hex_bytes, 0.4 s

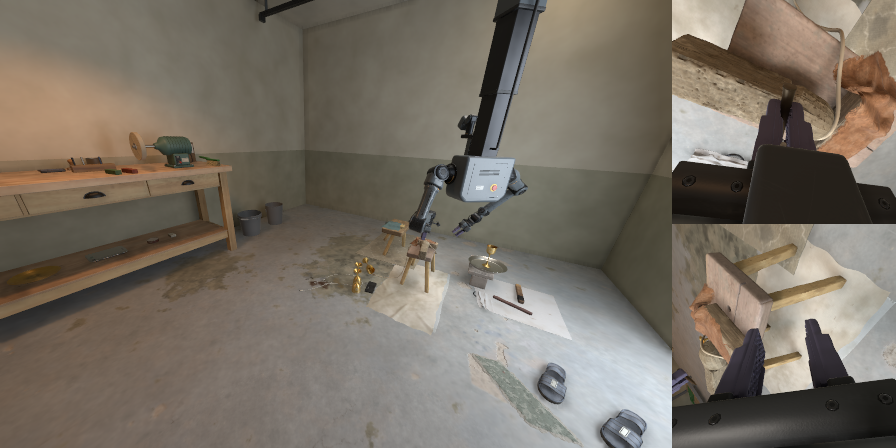R 1088 761 1836, -66 74 9, 75 66 8, 40. L 725 733 1649, -6 99 12, 16 -11 98, 9. Base. Camera 1156, 1 36 93, 100 -3 0

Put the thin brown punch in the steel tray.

80080080080080080092C46E8AD7DD69B6A8C94FE9800800800
